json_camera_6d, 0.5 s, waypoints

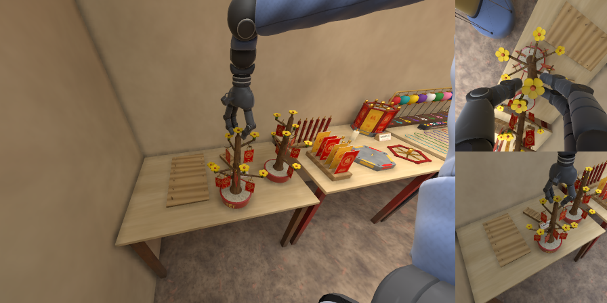R 46 -79 610, 0 80 60, -63 -47 62, 32, tips 0 -28 177, 15 26 178, -15 26 178. Base. Head -12 37. Camera 727, 0 -80 -60
{"arm": {"position": [0.046, -0.079, 0.610], "rotation": [-0.778, 0.378, -0.501, -0.628, -0.470, 0.621], "gripper": 0.032, "thumb": [0.000, -0.028, 0.177], "index": [0.015, 0.026, 0.178], "middle": [-0.015, 0.026, 0.178]}, "base": [0.000, 0.000, 0.000], "head": [-0.211, 0.645]}

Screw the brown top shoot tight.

{"arm": {"position": [0.046, -0.133, 0.570], "rotation": [-0.778, 0.379, -0.501, -0.628, -0.468, 0.621], "gripper": 0.080, "thumb": [0.000, -0.052, 0.177], "index": [0.015, 0.051, 0.178], "middle": [-0.015, 0.050, 0.178]}, "base": [0.000, 0.000, 0.000], "head": [-0.209, 0.645]}
